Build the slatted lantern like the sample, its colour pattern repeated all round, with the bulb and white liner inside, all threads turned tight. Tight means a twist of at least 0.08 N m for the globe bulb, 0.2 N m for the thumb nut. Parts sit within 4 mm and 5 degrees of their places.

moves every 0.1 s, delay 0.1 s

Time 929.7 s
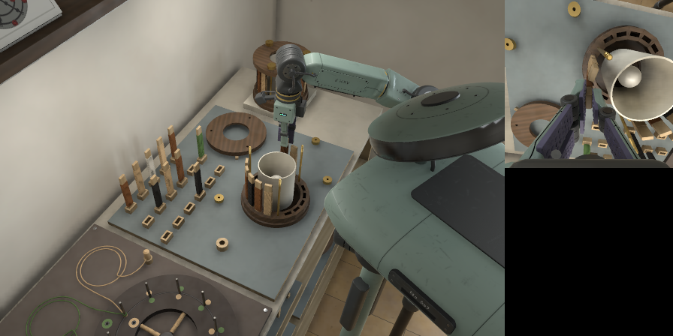C546 R520717488500600500469500405007e605687485

R500513500
R500510500
hold
hold
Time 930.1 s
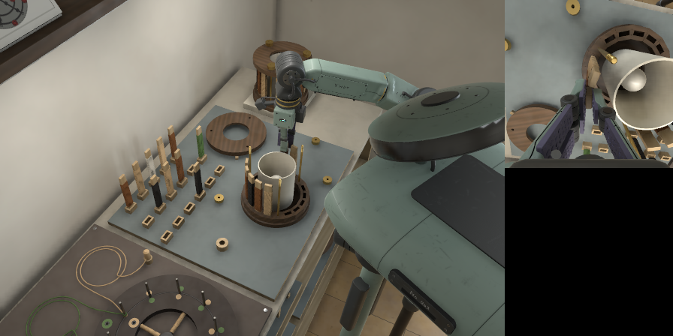C546 R520721488500600500469500405007e606689485

R500502500499500500517
hold
hold
R500500500
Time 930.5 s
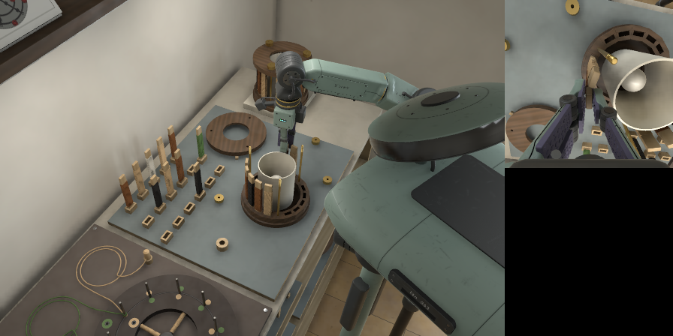C546 R520722488500600500469500405012e606689485

hold
hold
R500498500
R500490500
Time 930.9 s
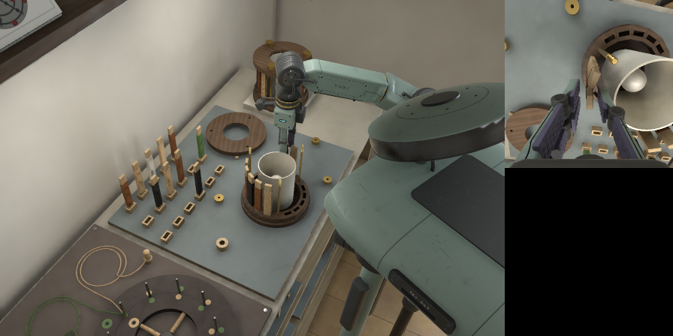C546 R520722488500600500469500405024e606689485

R499480500
R497471499
R492469498501498499500
R481477495500489499500
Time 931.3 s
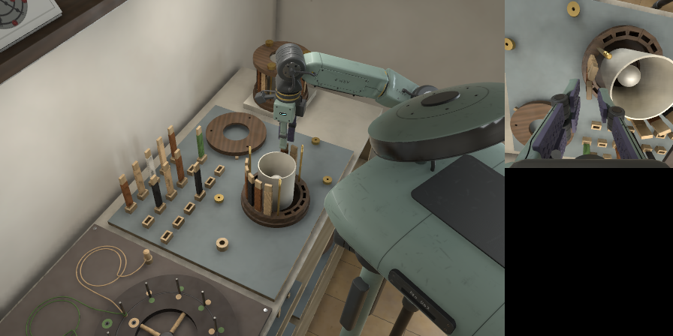C546 R520714488499600500469500405024e605686485

R467488492500479500500
R453497488500470500500
R443500485500464500500
R437501483500459500500
